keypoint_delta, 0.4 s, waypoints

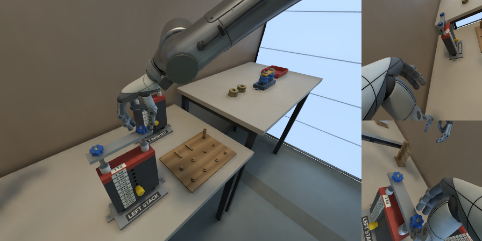R -111 262 339, 0 100 1, -98 0 19, 35, tips 14 25 134, 26 76 135, 7 76 135, -11 43 71. L -500 199 306, 1 100 -1, -24 0 -97, 62, tips 12 -12 134, 26 -90 135, 7 -90 135, -11 -43 71. Base. Head -11 36. Camera 571, 0 59 81, 100 0 0

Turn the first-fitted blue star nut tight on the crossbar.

R483482486498500508505500490t500500500i500500500m500500500r500500499 L501500500500500505498500496t499500500i500500500m500499500r500500500 B500500500
